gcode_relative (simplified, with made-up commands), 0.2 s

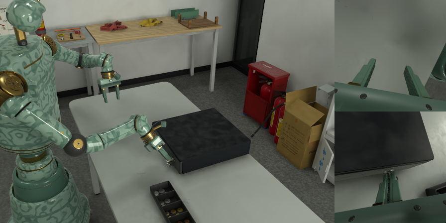R 660 -153 799, 61 -21 -77, 31 -82 47, 1. L 380 236 898, 9 -17 -98, -86 -51 1, 60. Base. Camera 608 -1280 1713, 4 86 -51, 100 -5 0

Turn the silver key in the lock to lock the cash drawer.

T1 G91 G1 X-1.1 Y0.1 Z-0.7 A-7.4 B-2.9 C0.3 S0.0
